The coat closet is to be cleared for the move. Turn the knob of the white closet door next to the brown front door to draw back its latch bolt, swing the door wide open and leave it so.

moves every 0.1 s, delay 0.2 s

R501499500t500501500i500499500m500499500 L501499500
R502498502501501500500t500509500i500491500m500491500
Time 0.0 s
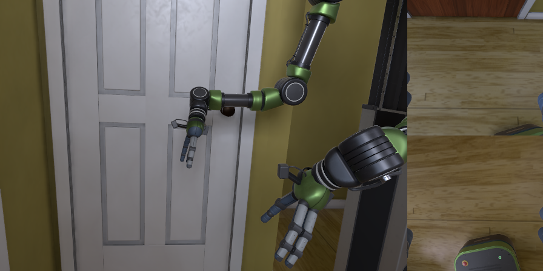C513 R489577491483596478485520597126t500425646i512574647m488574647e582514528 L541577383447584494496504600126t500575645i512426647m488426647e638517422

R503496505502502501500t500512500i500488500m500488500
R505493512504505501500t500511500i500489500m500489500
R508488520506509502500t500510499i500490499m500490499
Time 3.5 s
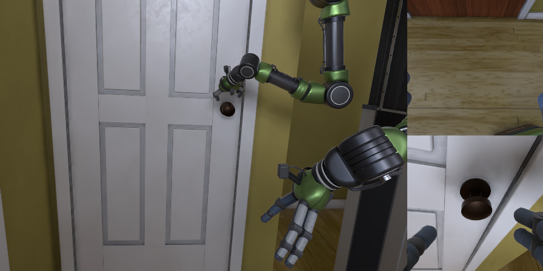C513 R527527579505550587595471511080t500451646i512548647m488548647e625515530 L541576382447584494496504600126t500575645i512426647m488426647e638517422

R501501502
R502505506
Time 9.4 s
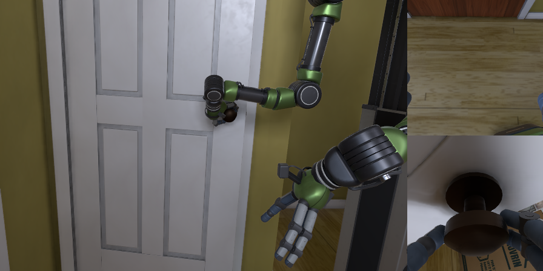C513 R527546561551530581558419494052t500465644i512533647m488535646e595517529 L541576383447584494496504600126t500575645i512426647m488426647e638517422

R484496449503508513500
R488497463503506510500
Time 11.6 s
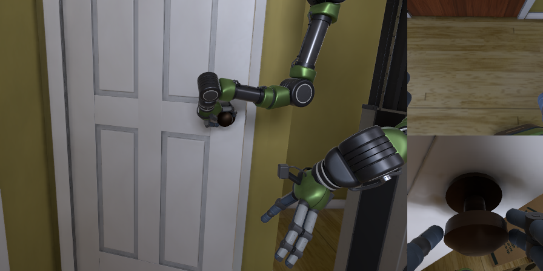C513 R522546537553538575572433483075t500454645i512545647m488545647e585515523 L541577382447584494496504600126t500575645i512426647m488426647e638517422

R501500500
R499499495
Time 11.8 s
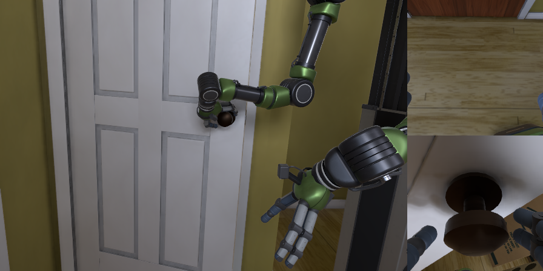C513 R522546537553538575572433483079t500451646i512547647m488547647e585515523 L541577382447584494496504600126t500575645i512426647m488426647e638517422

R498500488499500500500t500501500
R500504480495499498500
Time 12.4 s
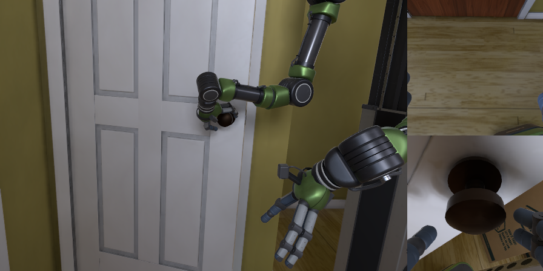C513 R522549530553543573570429491079t500451646i512547647m488547647e584515522 L541577382447584494496504600126t500575645i512426647m488426647e638517422

R527538477476493493500
R534546479476493493500
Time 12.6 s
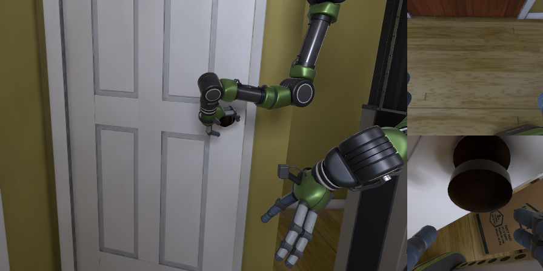C513 R524552527554547570567426499079t500451646i512547647m488547647e585515522 L541577382447584494496504600126t500575645i512426647m488426647e638517422

R538551481477493494500
R541555484479494496500
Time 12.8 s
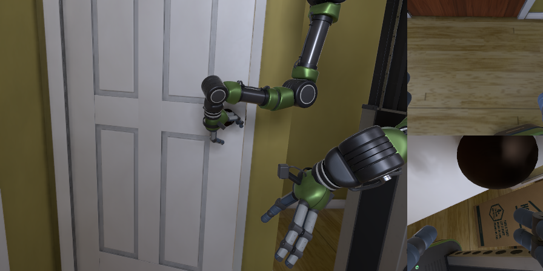C513 R529559523553553566563423511079t500451646i512547647m488547647e588516523 L541577382447584494496504600126t500575645i512426647m488426647e638517422

R542557487480494497500
R543558492482495499500
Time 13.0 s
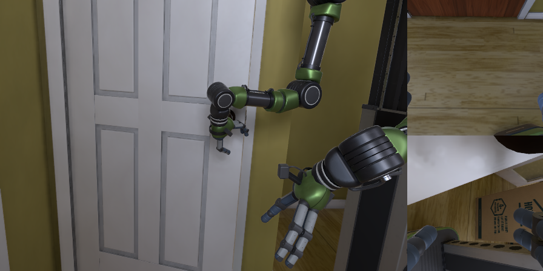C513 R535567520553559562559423523079t500451646i512547647m488547647e593516525 L541577382447584494496504600126t500575645i512426647m488426647e638517422

R544559496483496500500
R544559501485496501500
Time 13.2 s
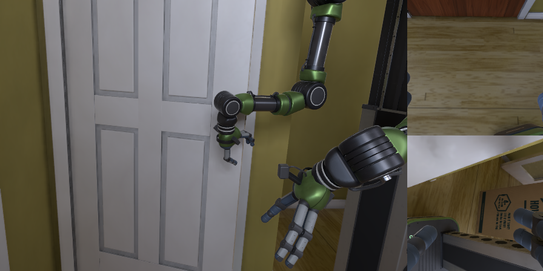C513 R541576518552564557557424533079t500451646i512547647m488547647e599517528 L541577382447584494496504600126t500575645i512426647m488426647e638517422

R543559505486496501500
R543559510486497502500
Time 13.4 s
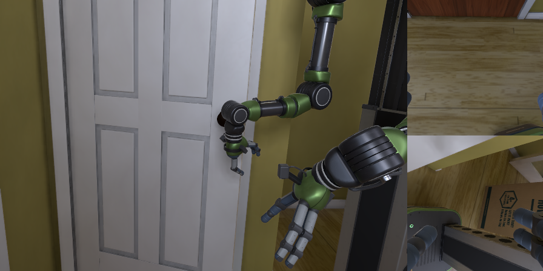C513 R550589518551569551555428543079t500451646i512547647m488547647e608517532 L541577382447584494496504600126t500575645i512426647m488426647e638517422

R542558514487498503500
R541558520488498505500
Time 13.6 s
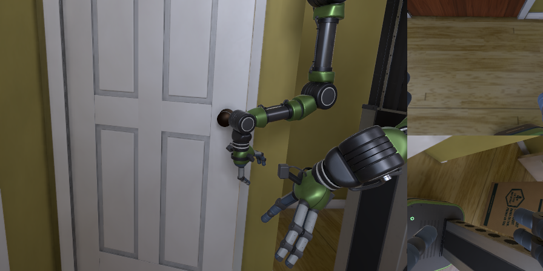C513 R556598519550573547554432549079t500451646i512547647m488547647e613517534 L541577382447584494496504600126t500575645i512426647m488426647e638517422

R539557524489498506500
R537555531489499507500
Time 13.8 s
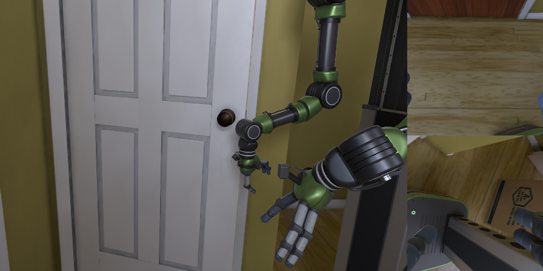C513 R561605521549576543554435553079t500451646i512547647m488547647e616517535 L541577382447584494496504600126t500575645i512426647m488426647e638517422

R534552537490500508500
R529547542491501509500
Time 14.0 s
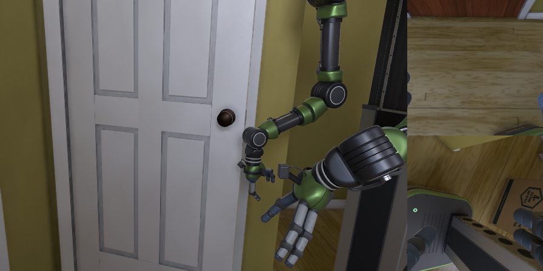C513 R567615525546580539555440557079t500451646i512547647m488547647e621516536 L541577382447584494496504600126t500575645i512426647m488426647e638517422

R525543546492501509500
R518536548493501510500
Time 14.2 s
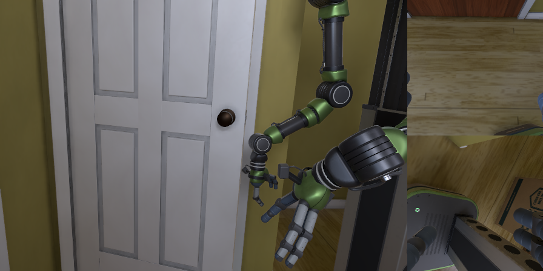C513 R573625533542584533558447561079t500451646i512547647m488547647e627515533 L541576383447584494496504600126t500575645i512426647m488426647e638517422

R512529551493502511500
R505523553494502512500
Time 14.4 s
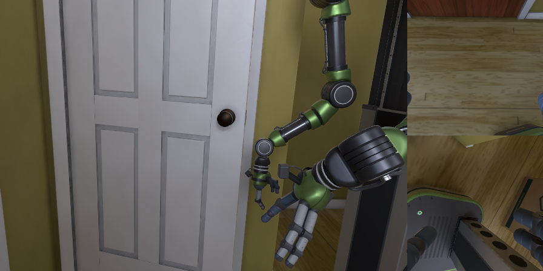C513 R576632540539588528561453563079t500451646i512547647m488547647e627515528 L541576382447584494496504600126t500575645i512426647m488426647e638517422

R495517559494503513500
R487511564494503515500
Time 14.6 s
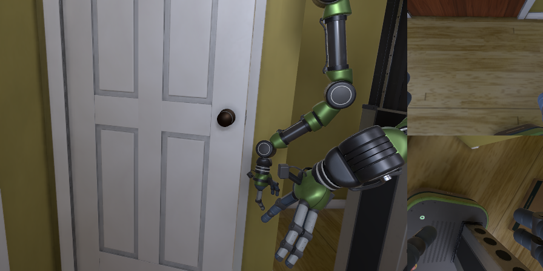C513 R577635546535590525564457564079t500451646i512547647m488547647e626515525 L541577382447584494496504600126t500575645i512426647m488426647e638517422

R476502567493504518500
R467494564492504520500
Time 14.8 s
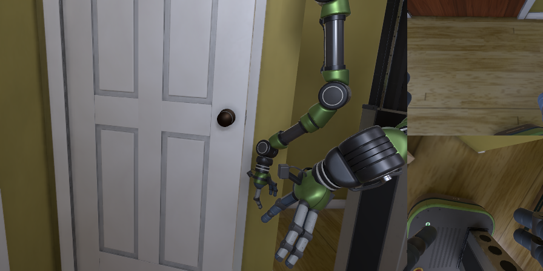C513 R576638555529593521568464564079t500451646i512547647m488547647e621516521 L541577382447584494496504600126t500575645i512426647m488426647e638517422

R458485556492504521500
R452479545492503522500
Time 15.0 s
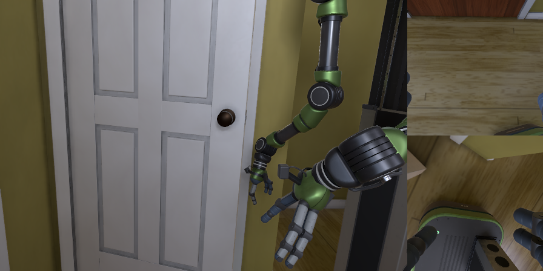C513 R569638567518597514574477564079t500451646i512547647m488547647e610517525 L541577382447584494496504600126t500575645i512426647m488426647e638517422

R449475530492501523500
R450475517492500524500
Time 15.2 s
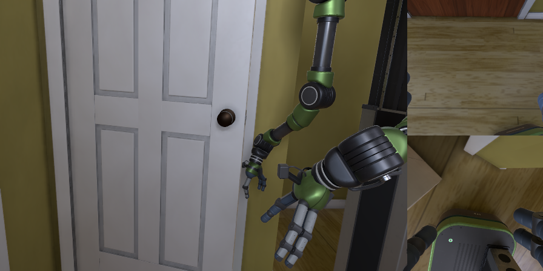C513 R564636573510599510576486563079t500451646i512547647m488547647e607517528 L541576383447584494496504600126t500575645i512426647m488426647e638517422

R459479506493499521500
R470485500495499517500
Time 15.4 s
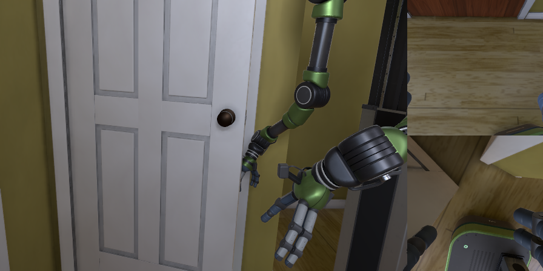C513 R553632578494600504577502563079t500451646i512547647m488547647e603517534 L541576383447584494496504600126t500575645i512426647m488426647e638517422

R483491498497499511500
hold
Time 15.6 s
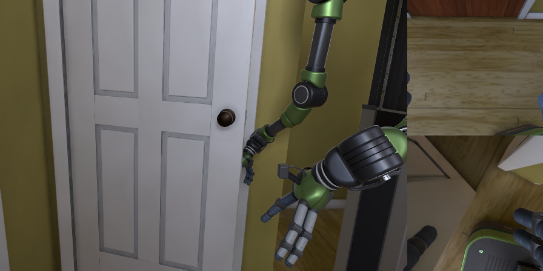C513 R548629578486599501577510563079t500451646i512547647m488547647e603517535 L541577383447584494496504600126t500575645i512426647m488426647e638517422

R498498499
hold
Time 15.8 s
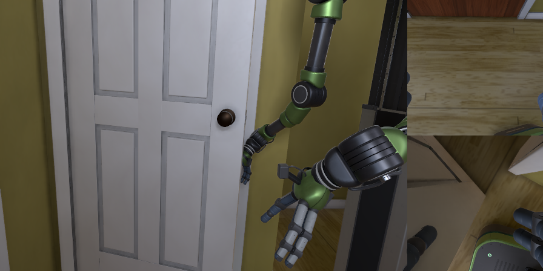C513 R545628578480598499576516563079t500451646i512547647m488547647e602517536 L541577383447584494496504600126t500575645i512426647m488426647e638517422

hold
R497498497499499504500
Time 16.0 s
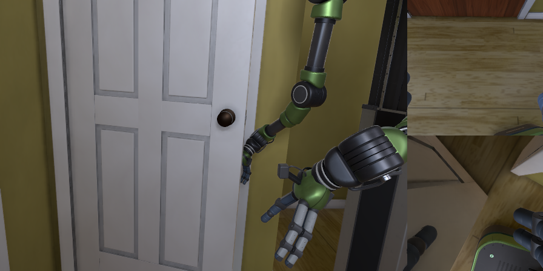C513 R544628578479598498575517563079t500451646i512547647m488547647e602517536 L541576383447584494496504600126t500575645i512426647m488426647e638517422

R492496492498498508500
R488495484498496511500
R485495477498493513500
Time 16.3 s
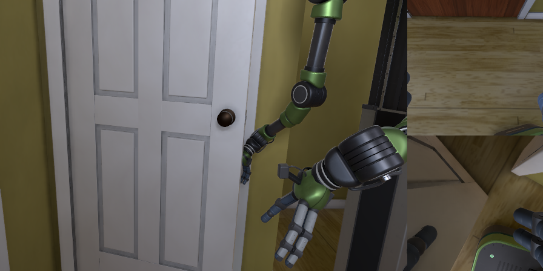C513 R544628577478598498575518564079t500451646i512547647m488547647e602517536 L541576383447584494496504600126t500575645i512426647m488426647e638517422

R483494468499490512500
R480493461501488511500
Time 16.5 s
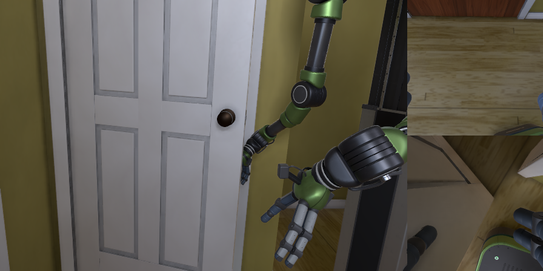C513 R541627575472596496572524565079t500451646i512547647m488547647e602517535 L541576383447584494496504600126t500575645i512426647m488426647e638517422

R476491450503485510500t500498499
R471488444505484511500
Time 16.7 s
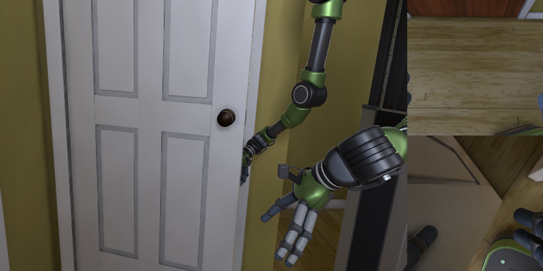C513 R539626571467594494568528567078t500453646i512547647m488547647e602517535 L541576383447584494496504600126t500575645i512426647m488426647e638517422

R467486439505483511500
R463484438505484512500t500498500
